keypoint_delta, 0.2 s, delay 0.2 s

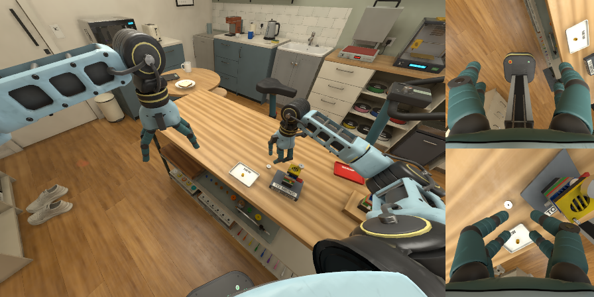R 230 482 425, 0 100 2, 19 1 -98, 31, tips 18 -24 131, 19 23 131, -19 23 131, -19 -23 131. L -142 294 296, 0 100 0, 94 0 35, 112, tips 19 66 131, 19 -66 131, -19 -66 131, -19 66 131. Base. Camera 606, 0 71 70, 100 0 0

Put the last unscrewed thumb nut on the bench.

R549460440498501501500500493i500501500m500499500r500500499 L500500500501499500501499499 B500500500
